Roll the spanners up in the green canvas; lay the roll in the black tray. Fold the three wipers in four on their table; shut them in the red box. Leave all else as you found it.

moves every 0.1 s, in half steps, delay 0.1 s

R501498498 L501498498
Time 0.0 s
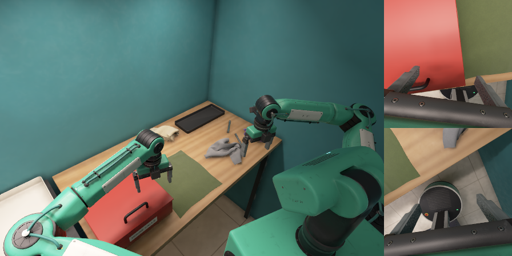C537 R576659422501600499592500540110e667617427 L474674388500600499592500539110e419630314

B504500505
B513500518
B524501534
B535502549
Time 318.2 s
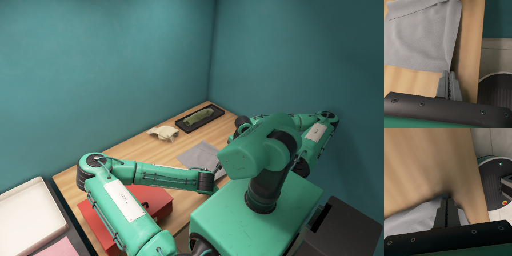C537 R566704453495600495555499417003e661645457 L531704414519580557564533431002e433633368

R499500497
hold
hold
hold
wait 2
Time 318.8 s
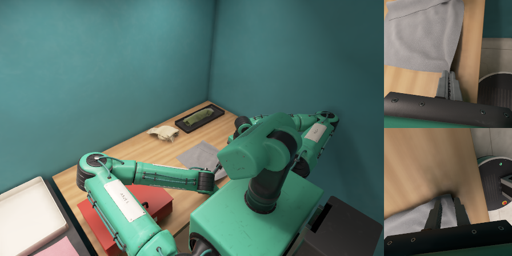C537 R566704453496600495555498417025e661645457 L531704414519580557564533431002e433633368

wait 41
R501496498
R502486501502492501500
R502474505503484499505
R503458508504476497500
R503446513506470496507
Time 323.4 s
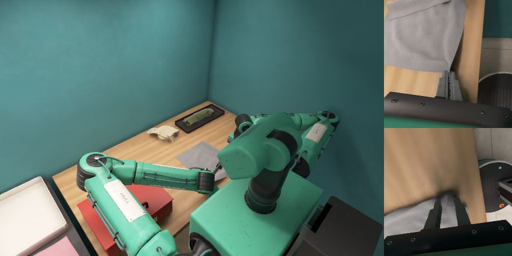C537 R566699454497600496564499423030e660644457 L531704414519580557564533431002e433633368

R505446513506468496500
R504454511504472495500
R504466506504478495500
R501474503504486497500
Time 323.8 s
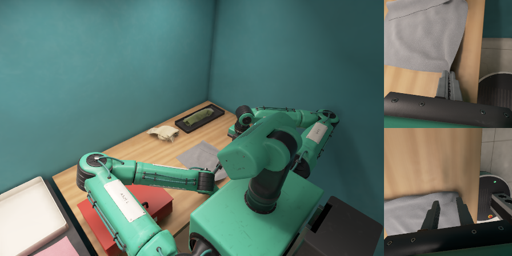C537 R567690457500600500578500438033e659643458 L531704414519580557564533431002e433633368

R502486501501492498500
R500494500
hold
hold
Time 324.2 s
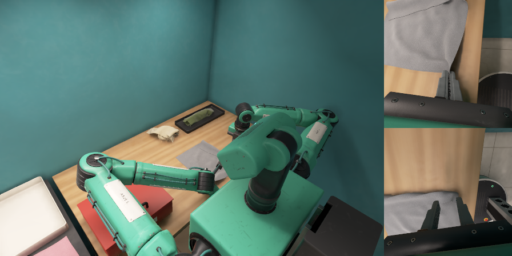C537 R567688458500600500580500441033e659643458 L531704414519580557564533431002e433633368

R481498497500480500500e483488512
R461498498500454500503e459476529
R436498500500428500500
R418498500500408500500
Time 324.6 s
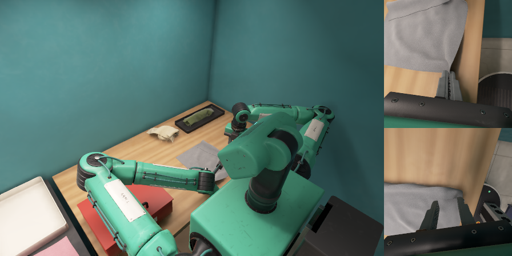C537 R560688458500600500595500468036e651639464 L531705414519580557564533431002e433633368

R411498496500400500500 L499498497
R412498497502400501500
R413498495502398501500e409478540
R411496494500396500500e403476535
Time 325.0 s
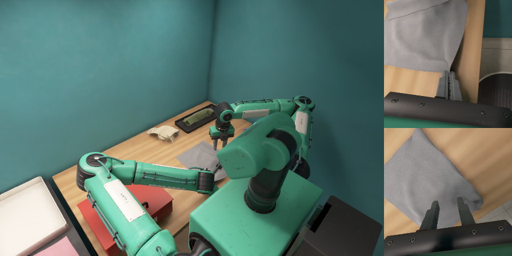C537 R541688458500600500591500542036e631633475 L531704414519580557564533431002e433633368

R411498494500398500500e405484529
R411500494500398500500e404490524
R414502493500400500500e408494519
R412506493502398501500e408498515
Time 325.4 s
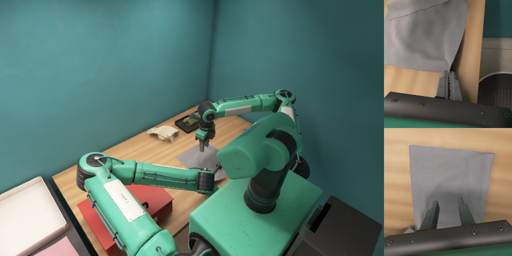C537 R521689458501600500537500593036e611630480 L531704414519580557564533431002e433633368

R415516492502398501500e408508511
R416524490500400500500e410512507
R422526491500408500500e422514504
R433524492501422503500e431516500
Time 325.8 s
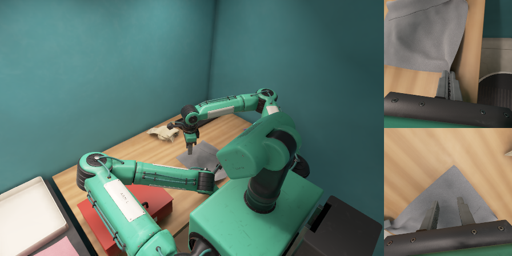C537 R503694457501600500465500594036e592632482 L531705414519580557564533431002e433633369

R451520491501440503500e452512499
R468512493500458500500
R484506497500478500500
R495500497
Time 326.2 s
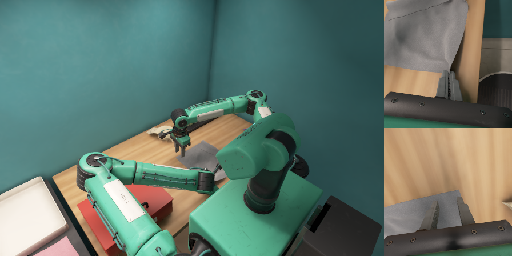C537 R495697456500600499436501577036e584634482 L531704414519580557564533431002e433633369

hold
hold
R499510497
R499526497
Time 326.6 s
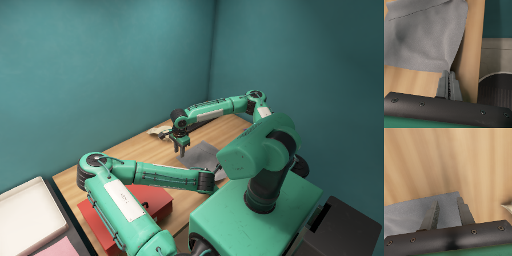C537 R495698456500600500436500577036e584634482 L531704414519580557564533431002e433633368

R501538498
R501542498
R501534498
R499522497
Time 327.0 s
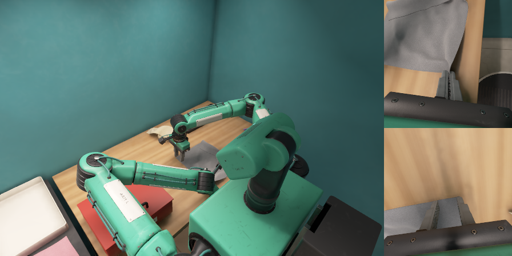C537 R495706456500600499436500577036e583639482 L531705414519580557564533431002e433633368

R500510496
hold
hold
R501498498500500500494
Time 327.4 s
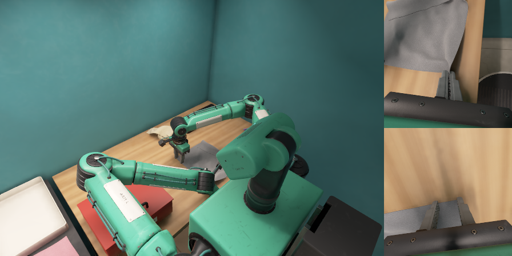C537 R495708456500600500436500577036e583639482 L531704414519580557564533431002e433633368

hold
R501498498502500501497
hold
hold
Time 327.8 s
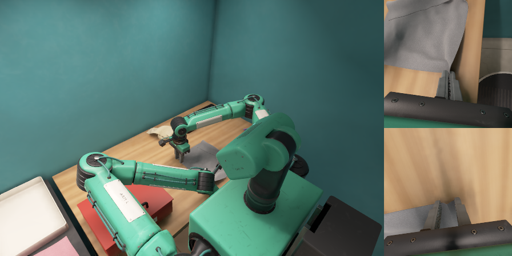C537 R495708456500600500436500577027e583639482 L531705414519580557564533431002e433633368

hold
R499498497500500500494
hold
R499500497500500500497
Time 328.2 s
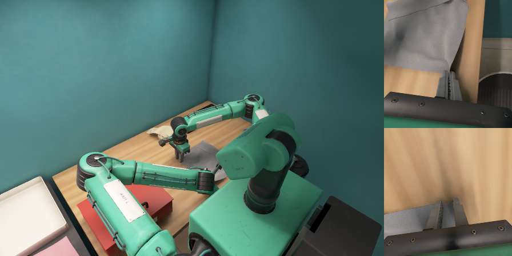C537 R495708456500600500436500577021e583639482 L531705414519580557564533431002e433633368

hold
R501498498500500500494
hold
hold
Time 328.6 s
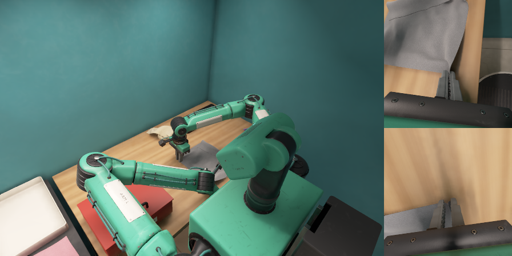C537 R495708456500600500436500577012e583639482 L531705414519580557564533431002e433633369

hold
R499498497500500500496
hold
R498500499502500501497
hold
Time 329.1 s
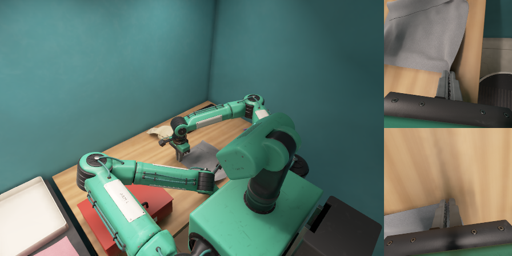C537 R495708456500600499436501577006e583639482 L531705414519580557565534431002e433633369

hold
hold
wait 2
Le506474501
L504498495e522436506
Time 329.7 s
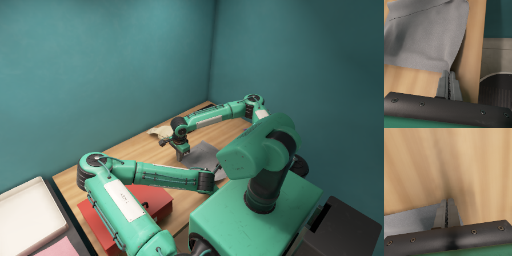C537 R495708456500600500436500577002e583639482 L531705414519580557565534432002e434631369

Le532412507
Le539408506
Le543410503
L503498495501502498500e550412502
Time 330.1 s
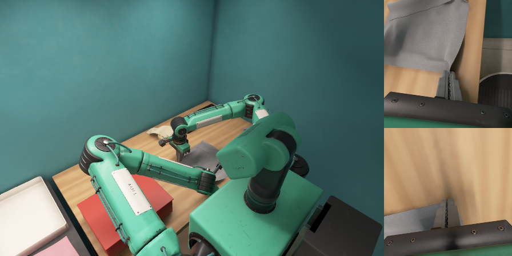C537 R495708456500600500436500577002e583639482 L531705414518580557565534432002e440617370

Le555416500
L504496495e559422498
Le562428497
Le564432496
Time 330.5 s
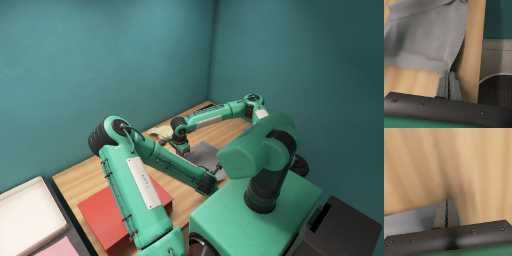C537 R495708456500600500436500577002e583639482 L531705414519580558565534432002e455596371

L504498493e564438496
Le564446496
Le563452493
R498496499 L503496495500504500500e562456492
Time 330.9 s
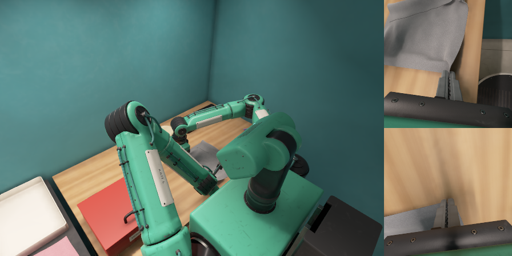C537 R496708456500600500436500577002e583639482 L531705414518580558565534432002e466587370

R499482497502502501500 L501484498500512504500e549456482
R499462497501506503500 L496470500502520510500e530454470
R500440496501506503500 L491452505505524513500e522448455
R500424496501506503500 L488436510505528516500e524440443
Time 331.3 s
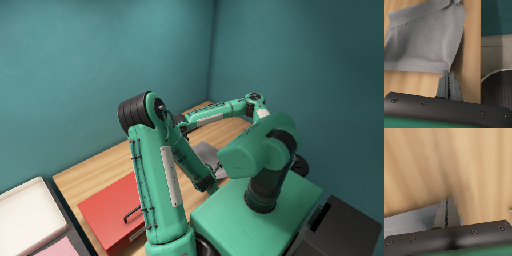C537 R496701456499600500438499579002e584636482 L530699415520580557554539426002e477574363

R505416504503512504500 L489426513508534520500e531434433
R511414514500518504500 L489420513511540523500
R517414528500522504500 L488416514512542526500
R522412542500522504500e536464495 L488410516512542526500
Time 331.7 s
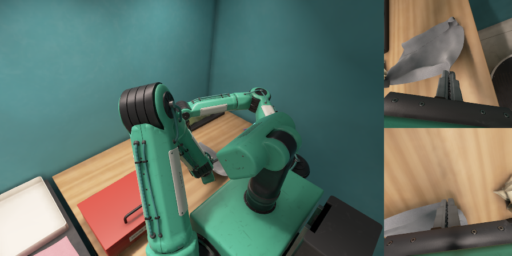C537 R498683460496600501448497586002e590629482 L527682419523579556524551418002e484560347

R525412548500522504500 L487410518512544526500
R527414549501522503500 L484414519514544527500
R525422548501526503500 L479420521514544527500
R523428545500532504500 L473426523514542525500
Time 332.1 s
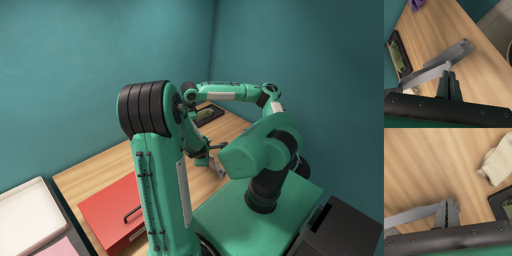C537 R503665470493600502464496593002e598622480 L524664424526579556486560421002e486552333

R523430545499534506500e530478493 L468430524516542526500
R524430547499532506500e524476492 L466432528516544526500
R524436545499532506500e521482493 L464436532516544526500
R524440543498534504500e519484494 L461438534516542526500
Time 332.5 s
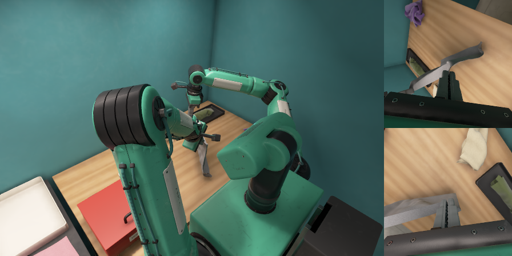C537 R509650481489599503488496599002e604618479 L517650430530578555451562439002e477553327

R524444541498534504500 L459444533516542526500
R525448535499532506500 L457448533516544526500
R527450531499536506500 L452450539520546528500
R527452527496540507500 L448452543523548529500
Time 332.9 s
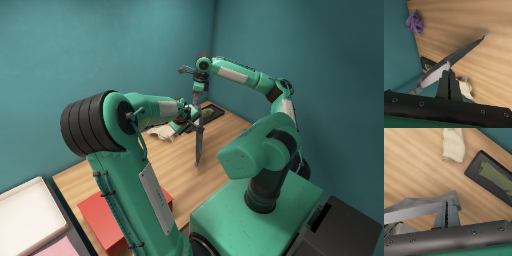C537 R514639489486599505515497599002e609615477 L507638439533577555423555469002e464557327

R526456524496540507500 L447456545523548531500
R526458524496540507500 L443460548523550531500
R522466520495540506500e514488494 L447466545523550529500
R514474513495540506500 L451474541523550529500
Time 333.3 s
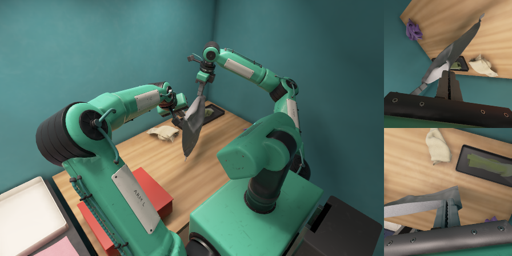C537 R520631495482598506544502590002e613613476 L496630450537576554408538510002e449568332

R507482504496534507500 L457482533521540526500
R505488498497526505500 L461490530517530520500
R507492495496520503500 L465492525514524513500
R505494494496520503500 L469494523514522513500
